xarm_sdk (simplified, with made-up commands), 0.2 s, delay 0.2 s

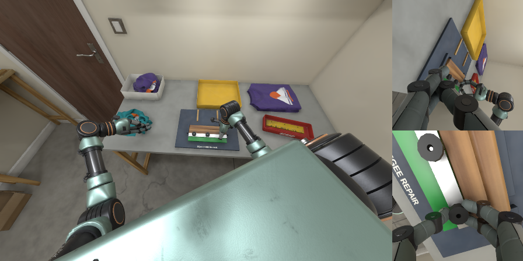R 420 -343 858, 1 0 -100, 69 -72 0, 14, tips 0 -17 144, 12 13 145, -12 15 145. L 573 36 1008, 18 -85 -50, 10 -49 87, 0, tips 0 -26 140, 12 -20 156, -12 -17 154. Base. Camera 117 -30 1554, 48 -23 -85, -42 -91 0
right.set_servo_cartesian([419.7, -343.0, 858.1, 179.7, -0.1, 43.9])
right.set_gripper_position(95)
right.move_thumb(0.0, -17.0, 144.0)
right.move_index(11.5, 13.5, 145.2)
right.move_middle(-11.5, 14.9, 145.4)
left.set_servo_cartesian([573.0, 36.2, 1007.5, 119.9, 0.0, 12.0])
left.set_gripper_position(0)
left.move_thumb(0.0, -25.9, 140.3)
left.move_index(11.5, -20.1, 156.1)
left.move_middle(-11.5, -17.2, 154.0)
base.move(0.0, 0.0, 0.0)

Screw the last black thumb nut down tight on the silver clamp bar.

right.set_servo_cartesian([419.8, -341.7, 857.0, 179.9, 0.0, -8.9])
right.set_gripper_position(0)
right.move_thumb(0.0, 10.8, 129.1)
right.move_index(11.5, -9.5, 134.2)
right.move_middle(-11.5, -7.8, 134.5)
left.set_servo_cartesian([572.5, 35.9, 1007.8, 119.8, 0.0, 12.0])
left.move_thumb(0.0, -32.5, 135.1)
left.move_index(11.5, -14.1, 154.1)
left.move_middle(-11.5, -13.5, 153.7)
base.move(0.0, 0.1, 0.0)
